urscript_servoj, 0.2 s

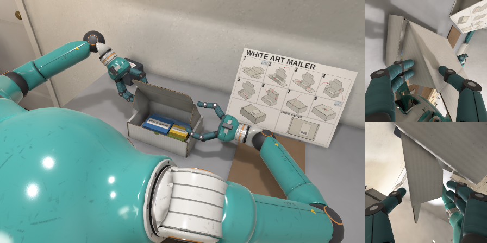R joints 42 60 -35 96 -25 52 -42, 470 -111 944, 7 100 -3, -80 4 -60, 82, tips 0 -50 145, 12 49 146, -12 50 147. L joints 59 56 -25 100 -75 79 -32, 489 115 964, -3 -74 -67, 25 -65 71, 50, tips 0 34 146, 12 -33 146, -12 -33 146. Torso joints 445. Base. Camera -157 -288 1503, 70 25 -67, 38 -92 5
servoj([0.7378, 1.0512, -0.6137, 1.6749, -0.4373, 0.9055, -0.7402]) # right
rq_move(89) # right
set_thumb([0.000, -0.050, 0.145]) # right
set_index([0.012, 0.049, 0.146]) # right
set_middle([-0.012, 0.050, 0.147]) # right
servoj([1.0318, 0.9687, -0.4297, 1.7400, -1.3092, 1.3704, -0.5507]) # left
rq_move(154) # left
set_thumb([0.000, 0.034, 0.146]) # left
set_index([0.012, -0.033, 0.146]) # left
set_middle([-0.012, -0.033, 0.146]) # left
set_torso([0.445])
set_base([0.000, 0.000, 0.0000])

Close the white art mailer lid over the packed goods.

servoj([0.7528, 1.0338, -0.6309, 1.6918, -0.4544, 0.8697, -0.7271]) # right
rq_move(88) # right
set_thumb([0.000, -0.051, 0.145]) # right
set_middle([-0.012, 0.049, 0.147]) # right
servoj([1.0309, 0.9682, -0.4297, 1.7412, -1.3106, 1.3688, -0.5510]) # left
rq_move(159) # left
set_thumb([0.000, 0.033, 0.145]) # left
set_middle([-0.012, -0.032, 0.146]) # left
set_base([0.000, 0.000, 0.0001])
